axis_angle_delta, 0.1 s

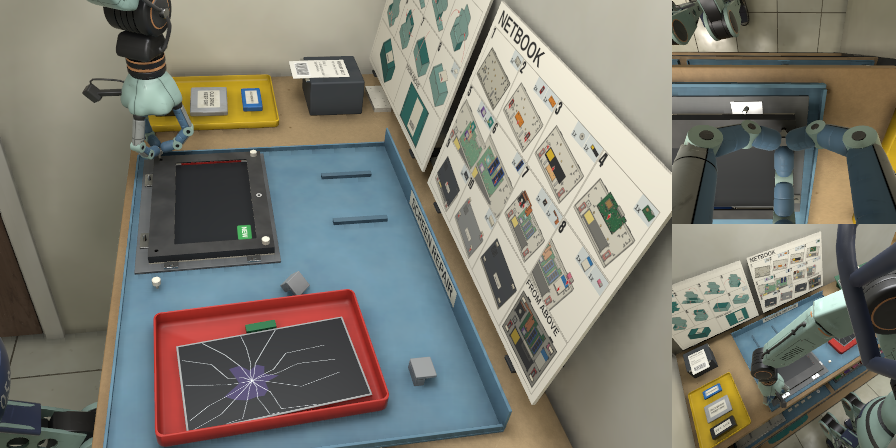R 293 312 43, 0 0 -100, 59 81 0, 6, tips 0 -12 132, 9 6 132, -9 5 132. Base. Camera 297 -645 662, 25 73 -64, 96 -28 6

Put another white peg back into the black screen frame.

position: 0.1 0.0 -0.2; rotation: 0.97 -0.24 0.11 0.1; gripper: 0.0; thumb: 0.0 0.5 -0.3; index: -0.6 -0.3 -0.4; middle: 0.6 -0.3 -0.4
base: 0.0 0.0 0.0
